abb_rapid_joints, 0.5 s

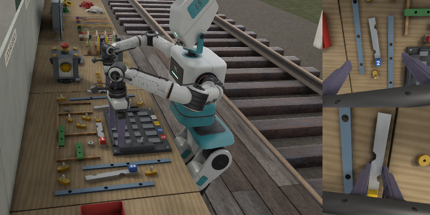R joints 103 79 -110 99 -88 82 -156, 416 -458 21, 0 0 -100, -7 -100 -1, 29. L joints 115 53 -100 76 102 -104 28, 507 382 207, 0 0 -100, 8 -100 0, 128. Torso joints 282. Base. Camera 729 1620 953, -27 -85 -44, -96 27 7
T_ROB_R: MoveAbsJ [103.3,78.8,-110.2,99.3,-88.4,82.3,-156.2], vmax, fine, tool0;
T_ROB_R: g_MoveTo 28.6;
T_ROB_L: MoveAbsJ [115.3,53.3,-99.7,76.1,102.1,-104.1,27.7], vmax, fine, tool0;
T_ROB_L: g_MoveTo 128.0;
Set_torso [281.8];
Set_base [0.0,0.0,0.0];

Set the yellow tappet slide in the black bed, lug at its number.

T_ROB_R: MoveAbsJ [105.7,79.0,-107.7,100.2,-87.4,87.0,-155.5], vmax, fine, tool0;
T_ROB_R: g_MoveTo 0.4;
T_ROB_L: MoveAbsJ [113.6,54.4,-99.8,77.9,101.5,-102.3,28.1], vmax, fine, tool0;
T_ROB_L: g_MoveTo 88.0;
Set_base [-0.1,0.0,0.0];
